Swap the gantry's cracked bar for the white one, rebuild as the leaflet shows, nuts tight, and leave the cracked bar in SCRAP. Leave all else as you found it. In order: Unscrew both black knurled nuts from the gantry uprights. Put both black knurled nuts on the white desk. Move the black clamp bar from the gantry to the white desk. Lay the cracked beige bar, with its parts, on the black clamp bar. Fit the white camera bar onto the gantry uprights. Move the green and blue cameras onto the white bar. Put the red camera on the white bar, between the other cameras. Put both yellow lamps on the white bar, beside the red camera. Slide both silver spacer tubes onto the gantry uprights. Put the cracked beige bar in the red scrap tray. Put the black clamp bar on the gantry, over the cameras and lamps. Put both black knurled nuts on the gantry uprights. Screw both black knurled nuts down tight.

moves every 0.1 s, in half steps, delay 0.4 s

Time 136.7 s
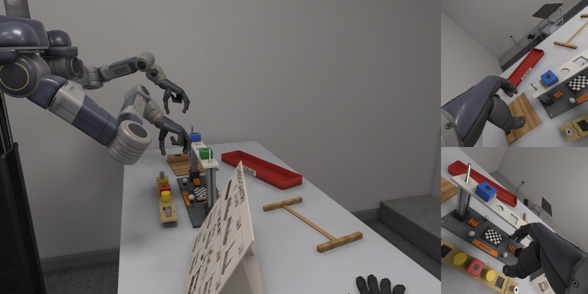C517 R457595549500600499597500524062t514508625i524584626m507585626r490540565l479539559e440562466 L452566615500600500403500475054t515488625i524419626m506419626r490460565l479461559e355533637

R483532507e488510508
R491514501
hold
hold
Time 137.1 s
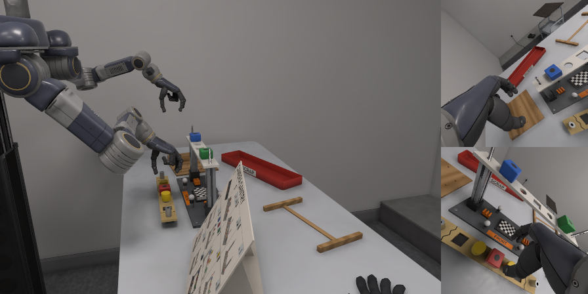C517 R448613553500600499597500524062t514508625i524584626m507585626r490540566l479539560e434568468 L448566619500600500403500475054t515488625i524419626m506419626r490460566l478461559e350534637

hold
hold
hold
hold
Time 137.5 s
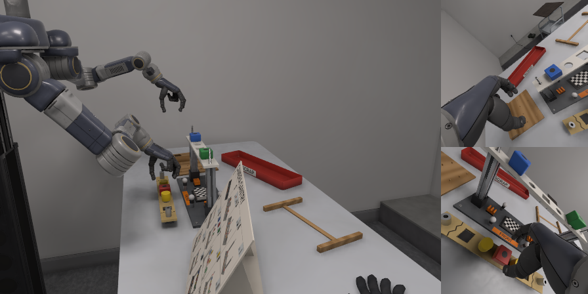C517 R446618554500600499597500524062t514508625i524584626m507585626r490540566l479539560e432570469 L448566619500600500403500475054t515488625i524419626m506419626r490460566l478461559e350534637

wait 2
R498518497502504499500t501504500i500496500m500495500
R496538498
R496546498500504500500i500496500m500494500
R496544498t500504500i500495500m500494500
R496534498t500504500i500495500m500494500
R499520498502500499500i500495500m500494500e500500500
R499508498t500504500i500494500m500494500
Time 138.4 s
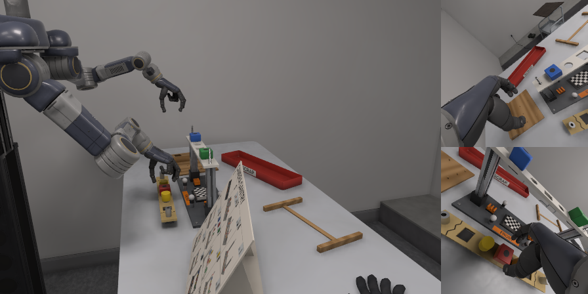C517 R446622554500600500597500523056t515511625i524582626m507582626r490540566l479539560e430571469 L448566619500600500403500475054t515488625i524419626m506419626r490460566l478461559e350534637

Rt500504500i500494500m500494500
Rt500504500i500494500m500499500
Rt500505500i500494500m500500499
Rt500506499i499497499m500495498
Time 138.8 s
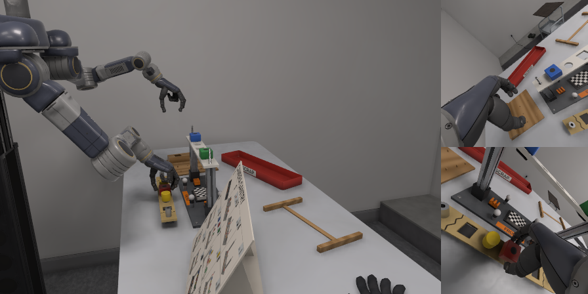C517 R446629554500600500598500521047t515514625i524577626m507576626r490540566l479539560e428573469 L448566619500600500403500475054t515488625i524419626m506419626r490460566l478461559e350534637

Rt501512497i499494498m499491497r500500498l500500497
Rt501518496i499491497m499489497r500500497l501500497
hold
Ri499491498r500500497l501501497
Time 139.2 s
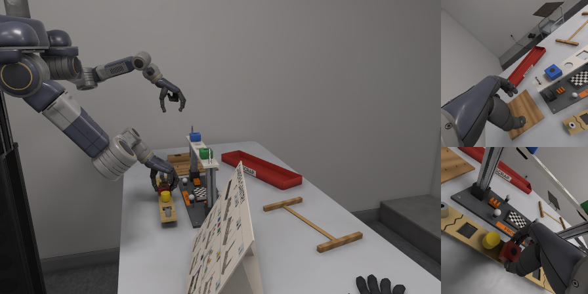C517 R446630554500600500598500521040t515517625i524572626m507572626r490540566l479539560e429573469 L448566619500600500403500475054t515488625i524419626m506419626r490460566l478461559e350534637

R499496498t501518497r500500497
R499480498
R499458498r500500497l500500498
R502436499
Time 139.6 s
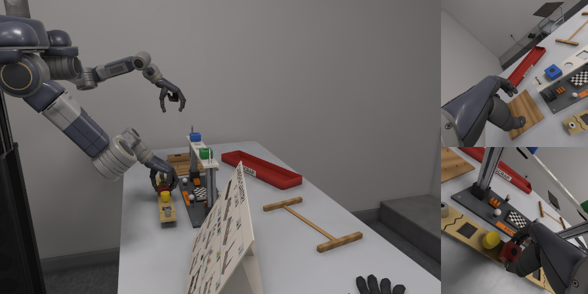C517 R446630554500600500598500521037t515518624i524570625m506570625r491540563l479539557e429573469 L448566619500600500403500475054t515488625i524419626m506419626r490460566l478461559e350534637

R506422498e523478506
R520412501r499501498l500501498e533470510
R535404506e536464515
R542402508500498500500e535458517
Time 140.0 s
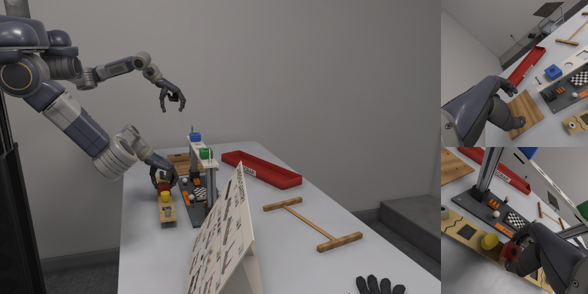C517 R446626554500600500598500521037t515518624i524570625m506570625r491540560l479540554e429572469 L448566619500600500403500475054t515488625i524419626m506419626r490460566l478461559e350534637

R544404509r500501499l500501499e535454517
R547406510500498500500e534452518
R552408509e532450520
R560418511500498500500r500501499e529450519
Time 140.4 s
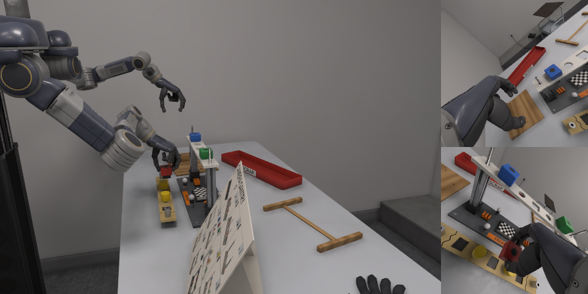C517 R450607555500600500598500521037t515518624i524570625m506570625r490540558l479541552e435566471 L448566619500600500403500475054t515488625i524419626m506419626r490460566l478461559e350534637

R569432514e525452517
R575456515e519462514
R571480513r500502499e512472511
R554496510502498499500
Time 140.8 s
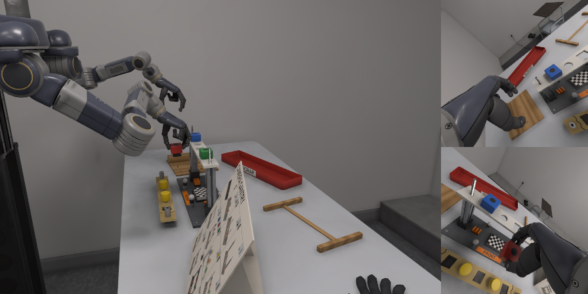C517 R459589557500600500597500523037t515518624i524570625m506570625r490541557l478542551e443556475 L448566619500600500403500475054t515488625i524419626m506419626r490460566l478461559e350534637

R534502504
R514502500
hold
hold
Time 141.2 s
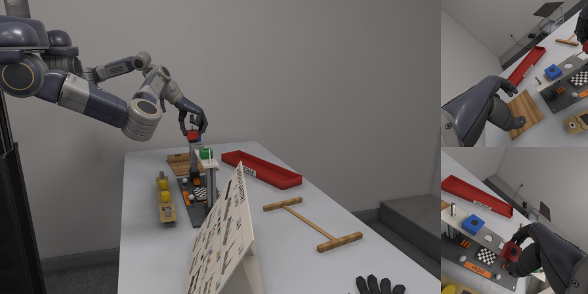C517 R477577561500600500597500524037t515518624i524570625m506570625r490542556l478542551e447547478 L448566619500600500403500475054t515488625i524419626m506419626r490460566l478461559e350534637

hold
hold
hold
hold
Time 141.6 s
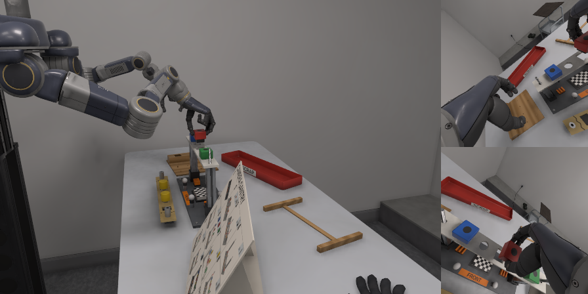C517 R481578562500600501597500525037t515518624i524570625m506570625r490543556l478542551e447546479 L448566619500600500403500475054t515488625i524419626m506419626r490460566l478461559e350534637

hold
R496500498
hold
R498498497
hold
R498504497
R499518498
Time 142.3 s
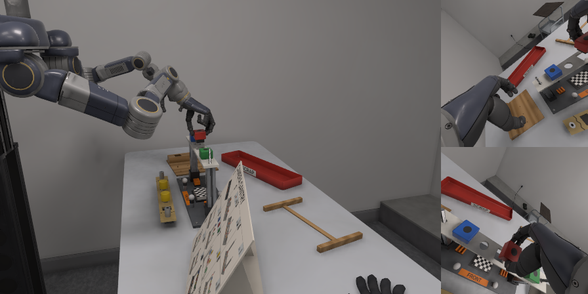C517 R481578562500600501597500524037t515518624i524570625m506570625r490543556l478542551e447547479 L448566619500600500403500475054t515488625i524419626m506419626r490460566l478461559e350534637

R500530500498500501500
R500530500
R499526498
R499522498
R499516498
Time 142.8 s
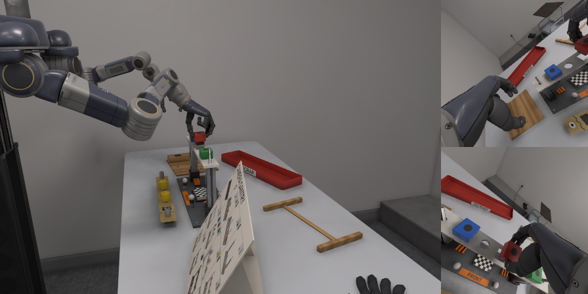C517 R481581562500600500597500524037t515518624i524570625m506570625r490543556l478542551e447548479 L448566619500600500403500475054t515488625i524419626m506419626r490460566l478461559e350534637

R498510497
R498506497
hold
hold
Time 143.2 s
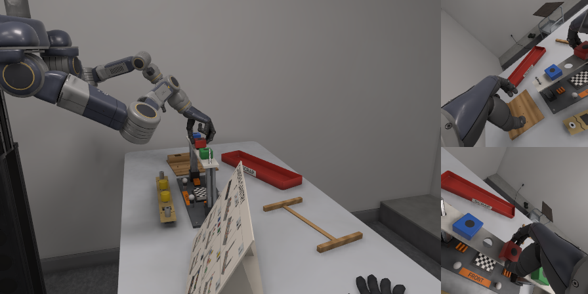C517 R482587563500600500597500525037t515518624i524570625m506570625r490543556l478542551e445550479 L448566619500600500403500475054t515488625i524419626m506419626r490460566l478461559e350534637

hold
Rt500509498i500496499m500496499
R498496497t500499500i500499500m500499500
R498494497t500498500i500502500m500501500
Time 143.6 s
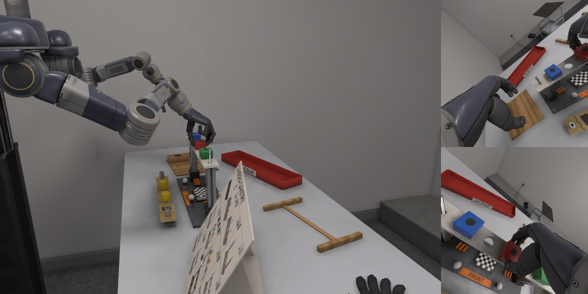C517 R481588563500600500597500524037t515518624i524570625m506570625r490543556l478542551e445551479 L448566619500600500403500475054t515488625i524419626m506419626r490460566l478461559e350534637

R499490498t500498500i500503500m500503500
R499474498t500497500i500504500m500504500
R496456498t500494500i500508500m500510500r500499502l500499501e512476504 L498496497
R496432498t500496500i500508500r500496504l501497503e516464506 L498494497
R494416494500498500500t500498500m500506500r500499505l500499504e516462506 L496492491500502500500
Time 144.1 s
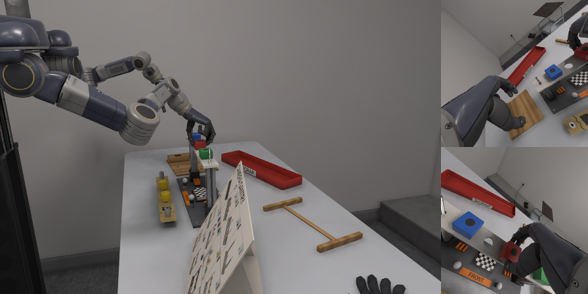C517 R481588563500600500597500524040t515516624i524571625m506571625r490543556l478542551e445551479 L448566619500600500403500475054t515488625i524419626m506419626r490460566l478461559e350534637

R476420482500488500500t500501500r500499503l500499503e514474488 L493496461500512500500
R455440468500478500500r500500506l500500502e511492466 L490502430502522499500
R441478458500470500500l500500503 L487514408502528499500
R436518454500468500500r500499505 L485530402500532500500e517518496
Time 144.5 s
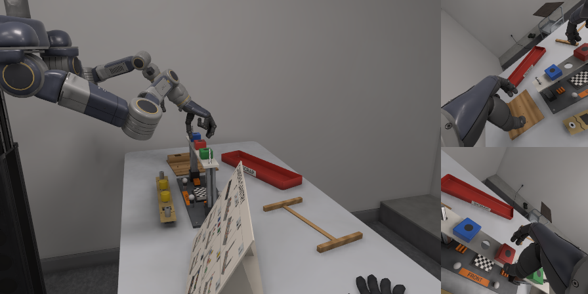C517 R481579563500600500597500524053t515511624i524579625m506580626r490542557l478541552e447546479 L448566619500600500403500475054t515488625i524419626m506419626r490460566l478461559e350533637

R444554458500472500500l500500503 L487552412500530500500
R452574467498476501500 L490572427500524500500
R458584473498478501500l501499502e466552446 L492584438500520500500
R461590473500480500500e462550446 L491588443500518500500
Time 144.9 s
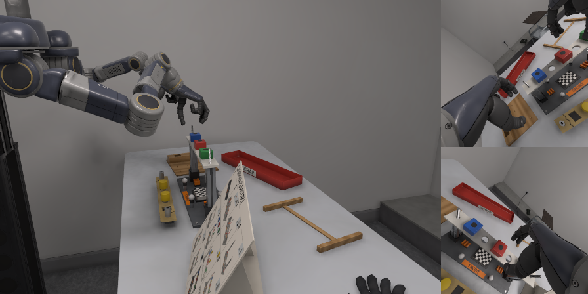C517 R473567557500600500592500538054t515512624i524581625m506581626r490540564l478540556e449545473 L447567606500600500401500489054t515488625i524419626m506419626r490460566l478461559e352535637

R462590472501482502500e457550447 L490590445500518500500
R462590472501482502500e452548450 L491590443500518500500
R463590474500482500500e452542453 L491590443500518500500
R463588474500482500500e451538455 L492588445500518500500
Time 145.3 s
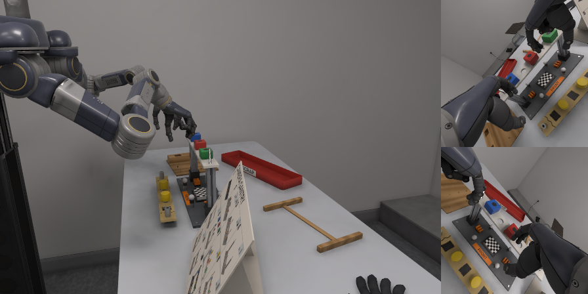C517 R463581549500600500583500555054t515512624i524581625m506581626r490540566l478539559e444556460 L445581590500600500400500508054t515488625i524419626m506419626r490460566l478461559e353543634

R467580476500484500500e455530460 L492580452499516498500
R472568480500486500500e463520469 L492566459499514498500
R478548486500490500500e476512478 L495548470500510500500
R486530490500494500500 L497530481500506500500
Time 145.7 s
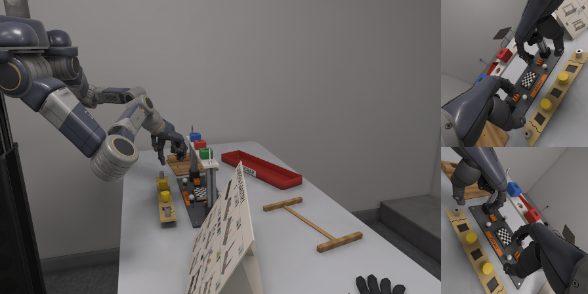C517 R455601544500600500575500566054t515512624i524581625m506581626r490540566l479539560e434567449 L443602578500600500402500522054t515488625i524419626m506419626r490460566l478461559e354553629

R494514494 L498514489
hold
hold
hold
